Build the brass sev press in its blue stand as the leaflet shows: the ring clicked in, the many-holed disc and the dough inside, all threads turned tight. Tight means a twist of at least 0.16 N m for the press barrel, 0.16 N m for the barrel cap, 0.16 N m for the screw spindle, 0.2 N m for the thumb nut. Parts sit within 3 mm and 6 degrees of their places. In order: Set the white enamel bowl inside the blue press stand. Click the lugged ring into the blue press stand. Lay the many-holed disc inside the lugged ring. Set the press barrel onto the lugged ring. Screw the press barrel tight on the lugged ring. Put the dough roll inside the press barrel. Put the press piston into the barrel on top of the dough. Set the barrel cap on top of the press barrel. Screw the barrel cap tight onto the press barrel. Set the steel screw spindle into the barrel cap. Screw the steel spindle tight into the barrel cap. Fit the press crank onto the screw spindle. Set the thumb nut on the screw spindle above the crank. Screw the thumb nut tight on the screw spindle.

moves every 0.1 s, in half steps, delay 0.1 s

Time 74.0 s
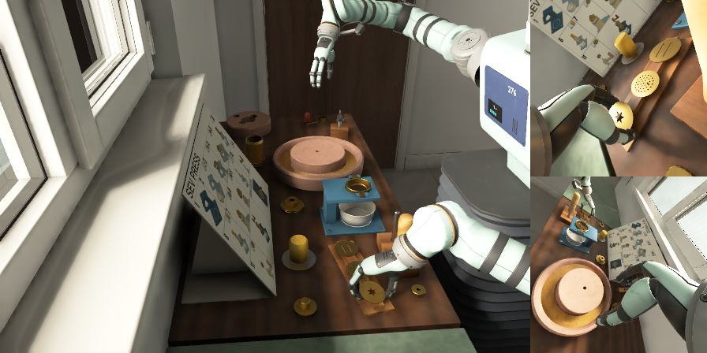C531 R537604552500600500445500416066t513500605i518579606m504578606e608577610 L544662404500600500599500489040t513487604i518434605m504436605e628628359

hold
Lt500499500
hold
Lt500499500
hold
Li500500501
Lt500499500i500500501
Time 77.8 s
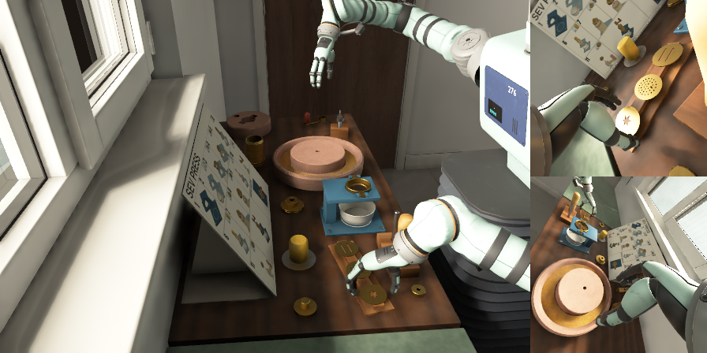C531 R537604552500600500445500416066t513500605i518579606m504578606e608577610 L544658404500600500599500489062t512497605i518423606m503423605e627626358

L498464510500532500500e486484493
L499482511500550500500e493488495
L499490511500558500500t500501500e492490497
L499492511500562500500e486494502
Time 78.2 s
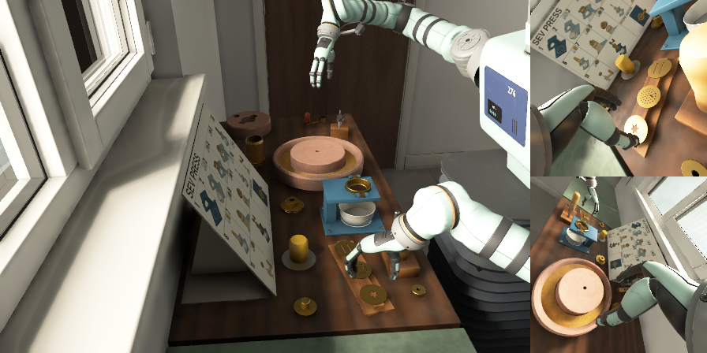C531 R537604553500600500445500416066t513500605i518579606m504578606e608577610 L544651406500600499594500467059t513496605i518424606m503424605e624622356

L498494513500562500500e478498506
L498494515503560500500e471500509
L499496514502560499500e465502512
L499494514500562500500e459502514
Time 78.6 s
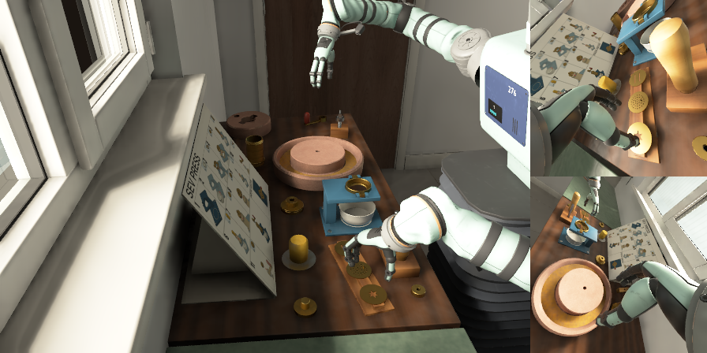C531 R537604552500600500445500416066t513500605i518579606m504578606e608577610 L543650409500600500569500428060t513497605i518424606m503424605e620621357

L498494515500562500500e455502518
L498496515500560500500
L498494515500560500500
L499494517500560500500
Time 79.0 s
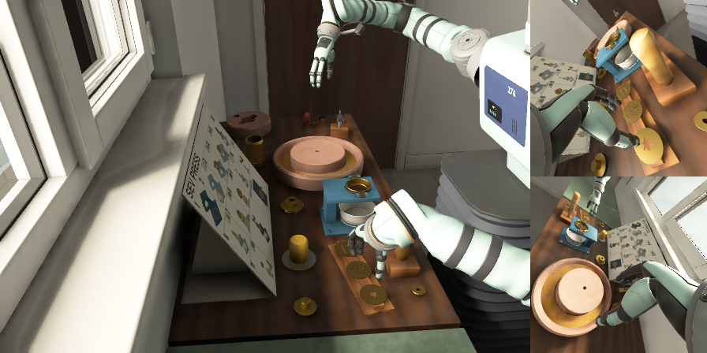C531 R537604552500600500445500416066t513500605i518579606m504578606e608577610 L542650412500600500529500404060t513497605i518424606m503424605e611621361

L499494517500560500500
L498494515500560500500
L499494514500560500500
L500494516500562500500
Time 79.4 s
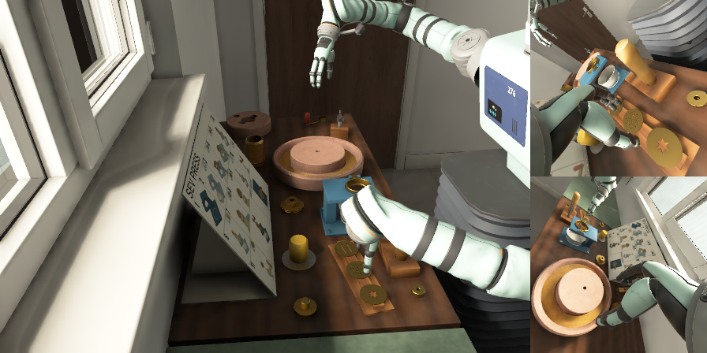C531 R537604552500600500445500416066t513500605i518579606m504578606e608577610 L541649416500600500483500401060t513497605i518424606m503424605e600618366

L498494515498560501500
L498496515498556501500
L499496511500544500500
L501494507499532498500
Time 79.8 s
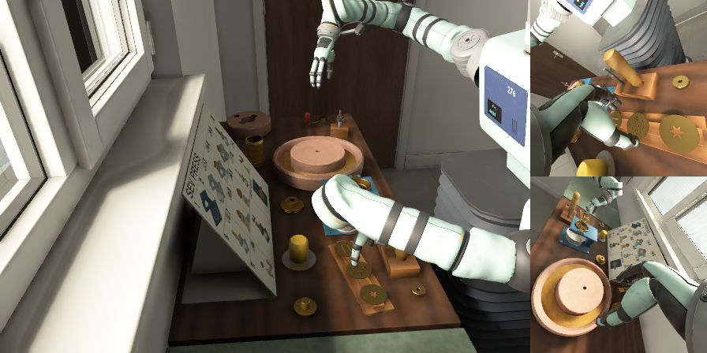C531 R537604553500600500445500416066t513500605i518579606m504578606e608577610 L541649419500600500441500419060t513497605i518424606m503424605e590614373

L503496503499516498500
L503498500500504500500
hold
hold
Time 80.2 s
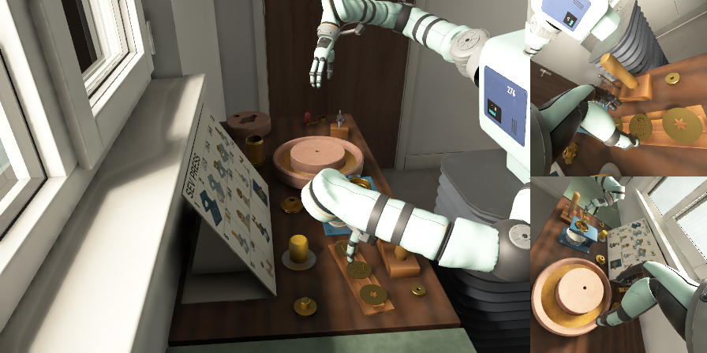C531 R537604553500600500445500416066t513500605i518579606m504578606e609577611 L540649420500600500430500429060t513497605i518424606m503424605e587612375

hold
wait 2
L502516499
L502536499498500501500e502532514
L502546499
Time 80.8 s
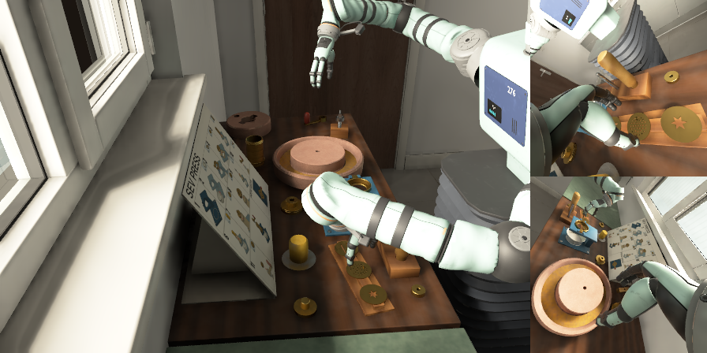C531 R537604553500600500445500416066t513500605i518579606m504578606e609577611 L540651420500600500430500428060t513497605i518424606m503424605e587613375

L502546499
L503534500
L503522500
L503510500
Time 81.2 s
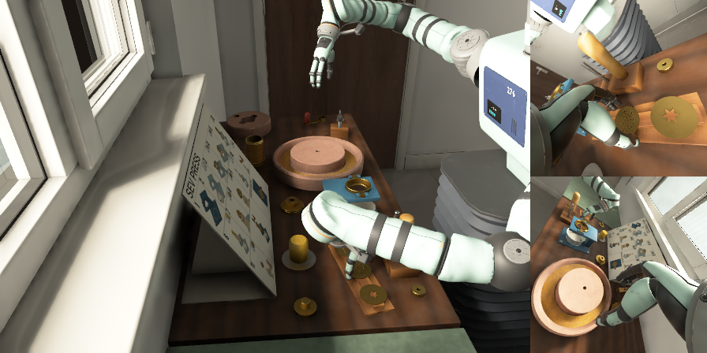C531 R537604553500600500445500416066t513500605i518579606m504578606e608577611 L540661420500600500430500429060t513497605i518424606m503424605e588620378

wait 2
Lt500498500i500502500m500503500
Lt500496500i500504500m500505500
Lt500496500m500505500
Lt500496500i500504500m500505500
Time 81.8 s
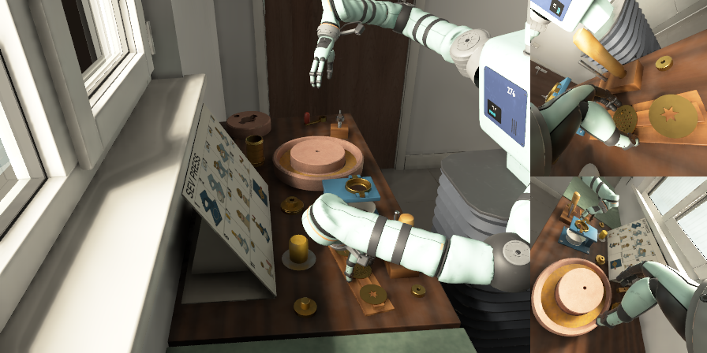C531 R537604553500600500445500416066t513500605i518579606m504578606e608577611 L540662420500600499430500429056t513495605i518426606m503427605e588621378

Lt500496500i500504500m500504500
Lt500498500i500501500m500501500
Lt500494500i500503500m500502500
hold
Lt500493499i500504499m500503499
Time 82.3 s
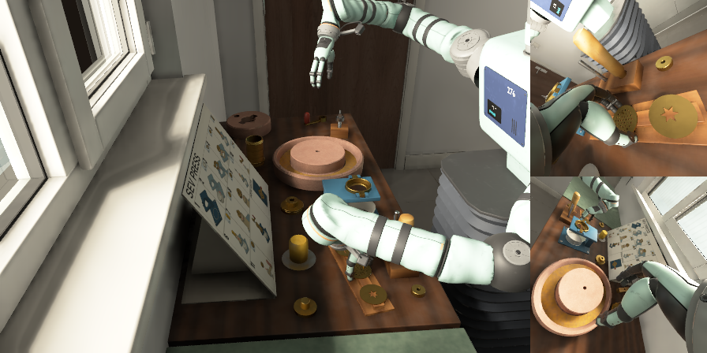C531 R537604553500600500445500416066t513500605i518579606m504578606e608577611 L540662420500600499430499428049t513492605i518430606m503430606e588621378

Lm500504499
Lt500493499i499505499
Li499504500
L502498499
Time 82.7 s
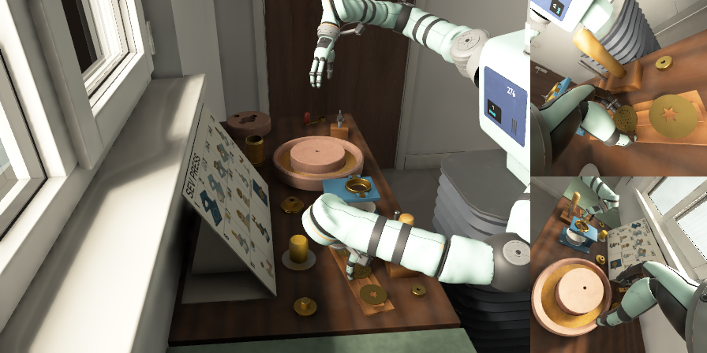C531 R537604553500600500445500416066t513500605i518579606m504578606e608577611 L540662420500600499430499428047t513491604i518431605m503431605e588621378

hold
hold
hold
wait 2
L503478500t500492500i500505500m500504500
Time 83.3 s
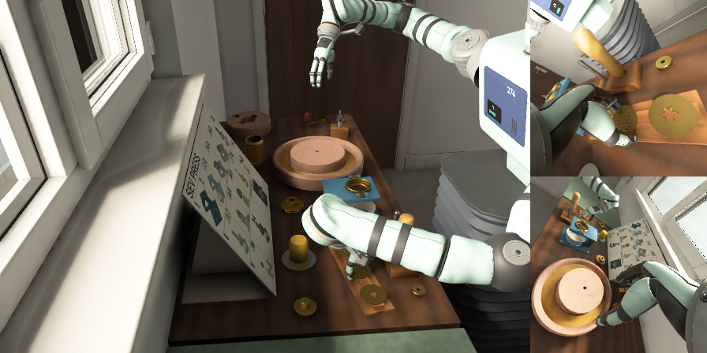C531 R537604553500600500445500416066t513500605i518579606m504578606e608577611 L540662420500600499430499428047t513491604i517431605m503431605e588621378

L503458500t500491500
L501444502t500493500i500504500
L504440505t500505500i500497500m500498500
L504448510501496502500
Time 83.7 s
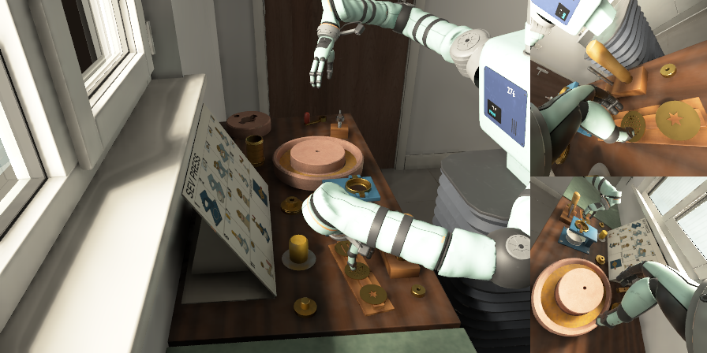C531 R537604553500600500445500416066t513500605i518579606m504578606e608577611 L540654421500600499430499428035t513483604i517436605m503435605e587617376

L502470509500494500500
hold
hold
L500500494502502499500m500499500
